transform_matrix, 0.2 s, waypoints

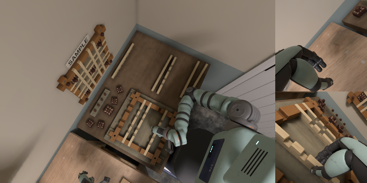R 336 -13 45, 0 1 -100, 100 -1 0, 11, tips 13 27 105, 18 50 106, 3 51 105. L 546 359 110, 0 0 -100, -100 0 0, 25, tips 12 -20 104, 18 -58 105, 4 -58 105. Base. Camera 410 89 1091, 13 -25 -96, -88 -48 0
right matrix: 0.006 1.000 0.003 0.336 1.000 -0.006 0.009 -0.013 0.009 0.003 -1.000 0.045; gripper: 0.011; thumb: 0.013 0.027 0.105; index: 0.018 0.050 0.106; middle: 0.003 0.051 0.105
left matrix: 0.000 -1.000 -0.002 0.546 -1.000 0.000 -0.001 0.359 0.001 0.002 -1.000 0.110; gripper: 0.025; thumb: 0.012 -0.020 0.104; index: 0.018 -0.058 0.105; middle: 0.004 -0.058 0.105
base: 0.000 0.000 0.000

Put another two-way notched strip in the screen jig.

right matrix: 0.005 1.000 0.002 0.335 1.000 -0.005 0.010 -0.013 0.010 0.001 -1.000 0.043; gripper: 0.000; thumb: 0.012 0.031 0.104; index: 0.017 0.046 0.105; middle: 0.004 0.050 0.105
left matrix: 0.000 -1.000 -0.002 0.546 -1.000 0.000 0.001 0.359 -0.001 0.002 -1.000 0.110; index: 0.017 -0.058 0.105
